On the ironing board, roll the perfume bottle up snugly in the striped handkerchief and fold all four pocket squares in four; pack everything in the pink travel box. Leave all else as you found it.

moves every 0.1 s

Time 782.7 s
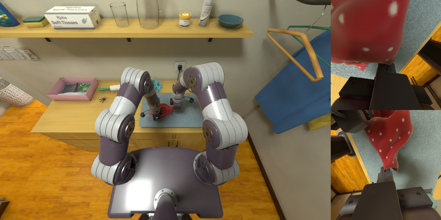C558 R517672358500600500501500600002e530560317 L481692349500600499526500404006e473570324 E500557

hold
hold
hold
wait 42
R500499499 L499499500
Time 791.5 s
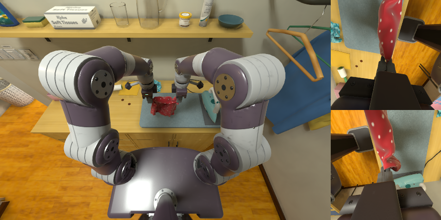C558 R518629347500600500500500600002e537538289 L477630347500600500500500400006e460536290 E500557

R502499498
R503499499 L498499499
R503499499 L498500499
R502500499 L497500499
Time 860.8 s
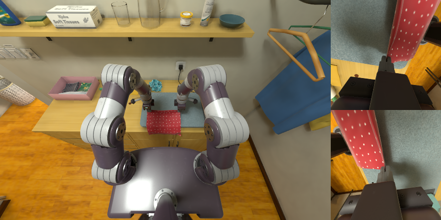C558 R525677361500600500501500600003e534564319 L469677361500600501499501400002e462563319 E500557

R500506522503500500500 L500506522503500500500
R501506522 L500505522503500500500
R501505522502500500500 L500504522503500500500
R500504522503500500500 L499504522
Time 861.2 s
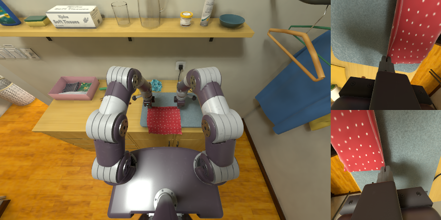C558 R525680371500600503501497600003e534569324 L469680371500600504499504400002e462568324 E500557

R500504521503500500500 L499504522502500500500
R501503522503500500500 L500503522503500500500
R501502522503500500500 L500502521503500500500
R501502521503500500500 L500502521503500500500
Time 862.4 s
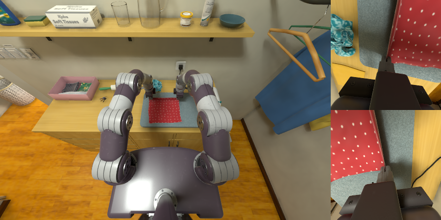C558 R525683394500599512501488599003e534583332 L469683394500599512499512401002e461583333 E500557

hold
R500499499
hold
R500494497 L500494496
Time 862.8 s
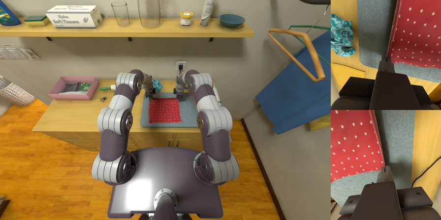C558 R525683394500599512501488599003e534583332 L469683394500599512499512401002e461583333 E500557

R501487494499500500500 L500487492499500500500
R501483491498500499500 L500484488498499500500
R501484489497500499500 L501484486498499500500
R501486486497500500500 L501485485497500500500
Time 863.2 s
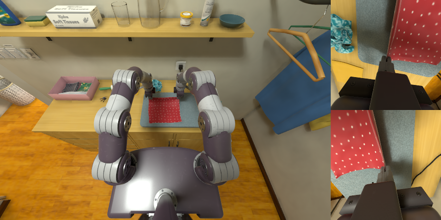C558 R525677390500600509501491600003e534578331 L470677390500599510500510401002e461577330 E500557

R501487484497500500500 L501487484497500500500
R502489483 L501489482497500500500
R502490481497500500500 L501490480497500500500
R501492479496500500500 L501492479497500500500
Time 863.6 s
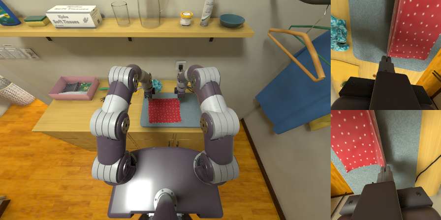C558 R525672383500600506501494600003e535572327 L470672382501600506500506400002e461571327 E500557

R501494479496500500500 L501494479497500501500
R501496479496500499500 L501496479496500501500
R501497479496500500500 L502497479496500500500
R501499479 L502499479497500500500
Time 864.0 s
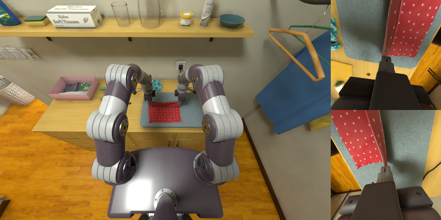C558 R526671374500600501501499600003e535567324 L471671374500600501500501400002e462566323 E500557

R502502478499500500500 L501502478
R501505478 L501505478
R501507478 L501507478
R500509479 L501510479
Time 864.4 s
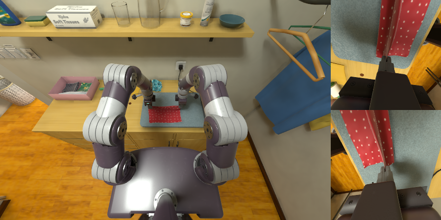C558 R526674366500600500501500600003e535564321 L471674365500600501500501400002e462564320 E500557

R500512479 L500512480
R500513481 L500513481
R500514482 L500513483
R500513485 L500513485
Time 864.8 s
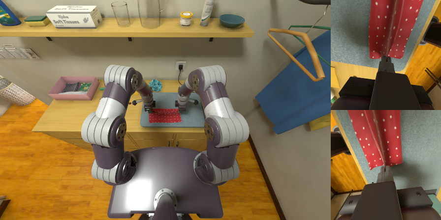C558 R526680358500600500501500600003e534565319 L471680358500600501500501400002e463564319 E500557

R500512488 L500512487
R500510489 L500510489
R500509490 L500509490
R500508492 L500509492
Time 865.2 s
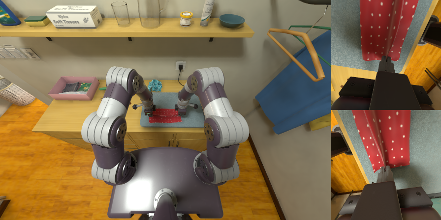C558 R526685354500600500501500600003e534567320 L471685353500600500500500400002e464566320 E500557

R500507494 L500508494
R500505496 L500505497
L500501498
hold
hold
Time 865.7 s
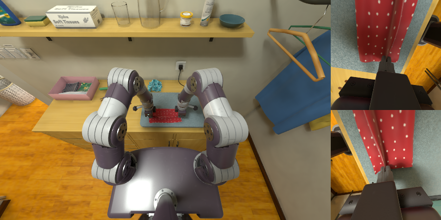C558 R526687353500600500501500600003e533568320 L471687352500600500500500400002e464567320 E500557

R500499496500500500515 L500499496500500500514
R500499493500500500525 L500499493500500500526
R499499491 L500499491
R499499492500500500513 L500500491500500500513
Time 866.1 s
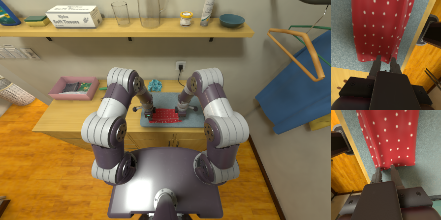C558 R526687351500600500501500600028e533567319 L471687350500600500500500400028e464567319 E500557

R500499492 L500499492
R500499492500500500513 L500499492500500500513
R500499491 L500499492
R500499492 L500500492
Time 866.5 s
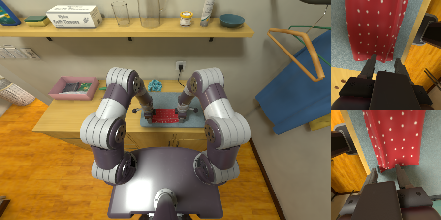C558 R526686348501600500501500600054e533566318 L471687347500600501500501400054e464566318 E500557

R500500495 L500500494
hold
hold
R500499499
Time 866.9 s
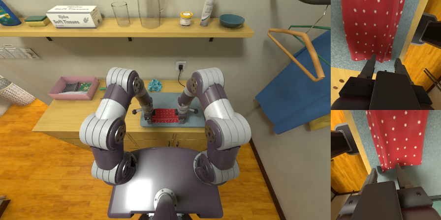C558 R526687347501600500501500600054e533566318 L471687346500600500500500400054e464566318 E500557

hold
hold
R500499498 L500498498
R499498496 L500498496
R498497494 L499498495
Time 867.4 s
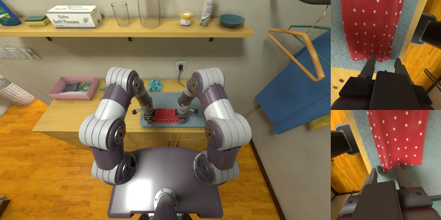C558 R526686346501600500501500600054e533566317 L471686345500600500500500400054e464565318 E500557

R498497493499500500500 L499497495499500500500
R497497494 L499497494
R497498495 L499498495
R498498494499500501500 L499498495499500500500
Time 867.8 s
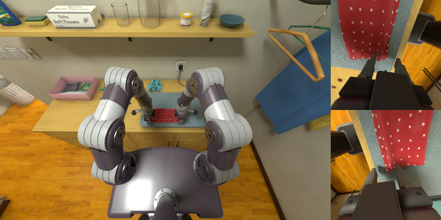C558 R525685344500600499501501600054e532565317 L470686343500600499500499400054e464564317 E500557

R498498493 L500497494
R498498493499500500500 L500497494499501500500
R498499494 L500499495
R499501496 L499501496499500500500
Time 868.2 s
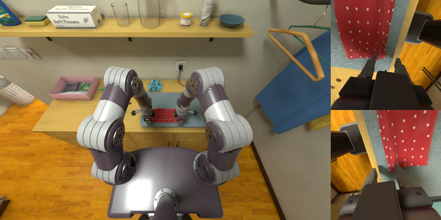C558 R524685341500600498501502600054e532564316 L470685342500600498499498400054e464563316 E500557

R500503498 L500503498
R500504499 L500505499
R500505500 L500505499
R500505500 L500504500
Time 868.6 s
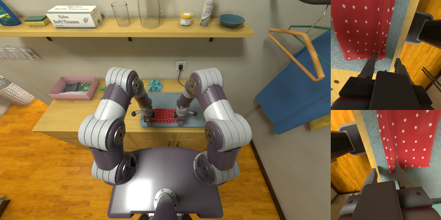C558 R524687341500600498501502600054e531565317 L470687341500600497499497400054e464565317 E500557

R500504501 L500504501
R500503503 L500503502
R500502504 L500503503
R500503503 L500503503
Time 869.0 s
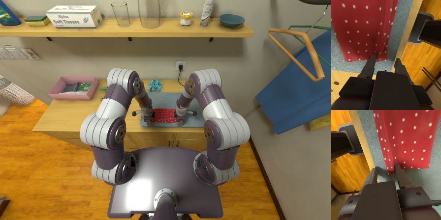C558 R524689343500600498501502600054e531567318 L470689343500600497499497400054e464567319 E500557

R500503501 L500503502
R500503501 L500502501
R500502500 L500502500
hold
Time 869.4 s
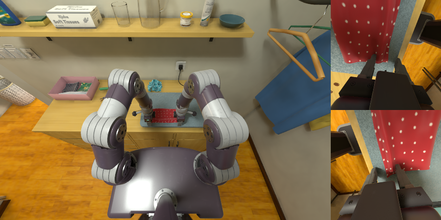C558 R524690343500600498501502600054e531569319 L470691343500600497499497400054e464568320 E500557

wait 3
R500500500
hold
hold
R500499500
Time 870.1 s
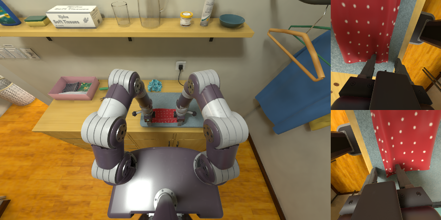C558 R524691344500600498501502600054e531569319 L470691343500600497499497400054e464568320 E500557

hold
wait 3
R500500499 L500500499
hold
R500500499 L500500499
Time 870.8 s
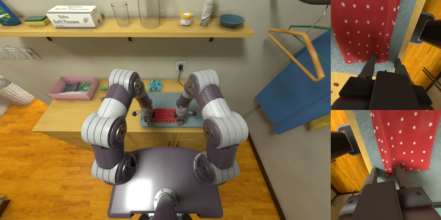C558 R524691344500600498501502600054e531569319 L470691343500600497499497400054e464568320 E500557

R500500500 L500500497
R500501502 L500501496
R501500503 L500500495
R501500503 L500500495
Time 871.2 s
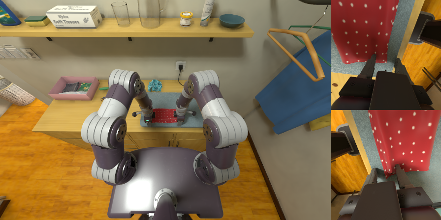C558 R524691345500600498501502600053e531570320 L470691342500600497499497400054e465568320 E500557

R500500503 L500500495
R500500504 L501500495
R500501504 L500500495
R500500503 L500500496
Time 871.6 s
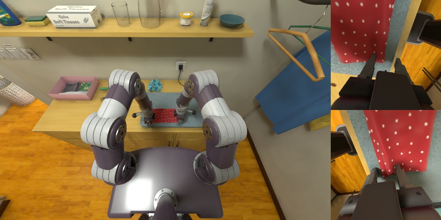C558 R524691347500600498501502600053e531570321 L470691341500600498499498400054e465568319 E500557

L500500497
hold
hold
hold
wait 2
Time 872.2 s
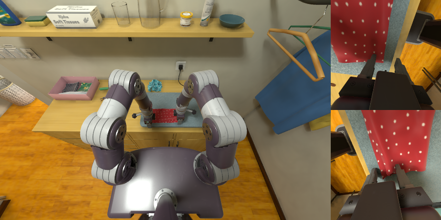C558 R524691347500600498501502600053e531570321 L470691340500600498499498400054e465568319 E500557

R500495499 L500496499
R499489499 L500492499
R499488498499499501500 L500488499500500499500
R498491496 L499485499
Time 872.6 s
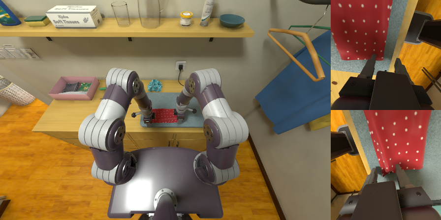C558 R524688347499600497500503600054e532568319 L470688340501600497499497400054e464566317 E500557

R497495495500500500500 L497483500
R495498494 L494480501501500500500
R494499493 L489478502
R494499491 L484476503501500500500
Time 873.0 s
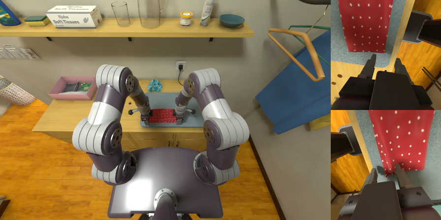C558 R522687345500600497500503600054e530567318 L467679341501600499499499400054e461559313 E500557

R495499491 L481478504
R496499492 L480481504501500501500
R497500494 L478484505
R499501496 L477488504
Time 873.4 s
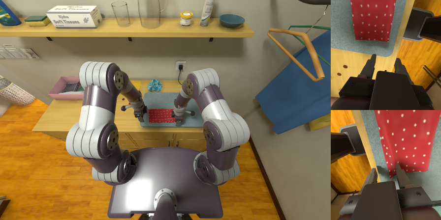C558 R520687342500600497500503600054e529566317 L458672343501600500499500400054e455554309 E500557

R500504497 L473490505
R500506497 L469491505
R500507497 L466493506
R500507498 L467495505
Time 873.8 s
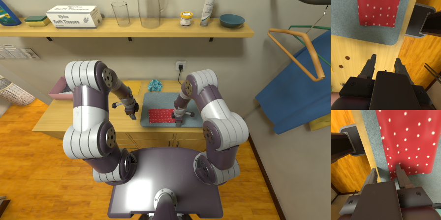C558 R520690341500600497500503600054e529568318 L444668346501600500499500400054e448552308 E500557

R500504499 L479497502
R500501499 L492499500
hold
hold
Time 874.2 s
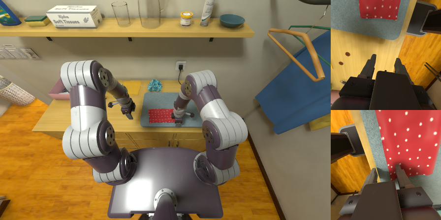C558 R520691341500600497500503600054e528569318 L441668346501600500499500400054e445553308 E500557

hold
hold
L500499500
L501499500
hold
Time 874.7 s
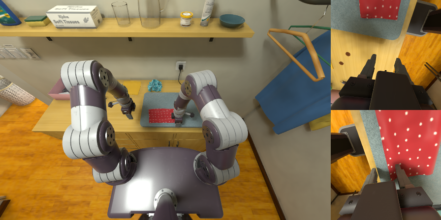C558 R520691341500600497500503600054e529569318 L441668347500600500499500400054e445553308 E500557

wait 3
R501500499
hold
R500500499
R500501498
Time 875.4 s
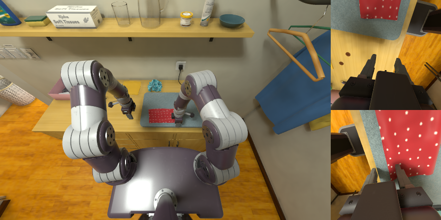C558 R520691341500600497500503600054e528569318 L441668347500600500499500400054e445553308 E500557

R501501496
R501500494
R501500493
R501500494
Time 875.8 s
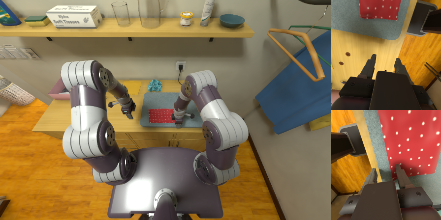C558 R520691339500600498500502600054e528569318 L441668347500600500499500400054e445553308 E500557

R501500494
R502500494
R502500493
hold
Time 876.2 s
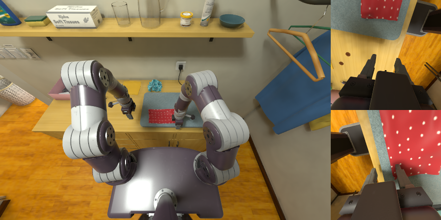C558 R521691337500600498500502600054e529568317 L441668347500600500499500400054e445553308 E500557

R501500497
hold
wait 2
R501497500
R501495500499500500500
